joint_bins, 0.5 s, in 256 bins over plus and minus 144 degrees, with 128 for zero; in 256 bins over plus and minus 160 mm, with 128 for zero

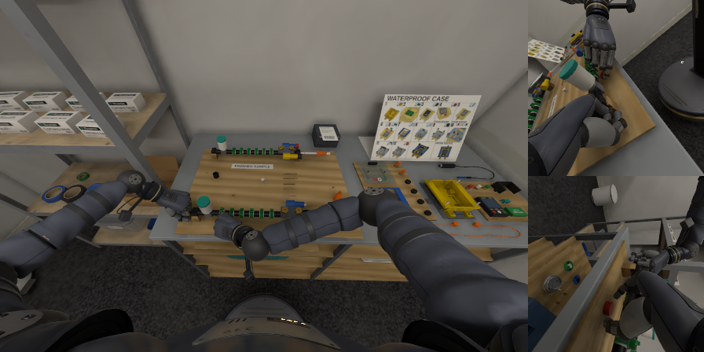R joints 60 10 -110 108 -4 -59 25, 405 131 30, 71 0 -71, 0 100 0, 23, tips 15 21 124, 15 73 125, 6 44 75, -10 40 67, -21 39 60. L joints 25 61 -41 93 100 -69 -79, 431 310 16, 0 0 -100, 0 100 0, 0, tips 35 -65 102, 21 -42 64, 6 -40 63, -10 -37 59, -22 -37 55. Torso joints 784. Base. Head 2 50. Camera 127 2 631, 64 2 -77, 3 -100 0

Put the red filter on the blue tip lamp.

129 128 127 127 128 129 129 60 128 128 128 128 128 128 128 128 128 128 128 128 128 128 128 128 128 128 128 128 128 128 0 128 128 128 128 128 128 128 128 128 128 128 128 128 128 128 128 128 128 128 128 128
